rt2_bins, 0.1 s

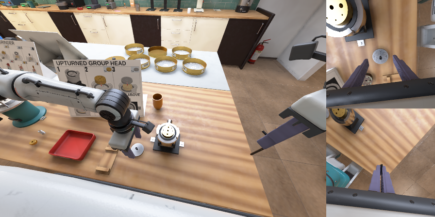R 303 -229 244, 1 0 -100, 50 -86 0, 4. L 298 161 59, 0 0 -100, -100 -1 0, 76. Base. Head 10 50. Camera 146 13 513, 63 11 -77, 17 -98 0

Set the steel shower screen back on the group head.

0 128 128 128 128 128 128 255 128 128 119 128 128 128 103 128 128 128 128 128
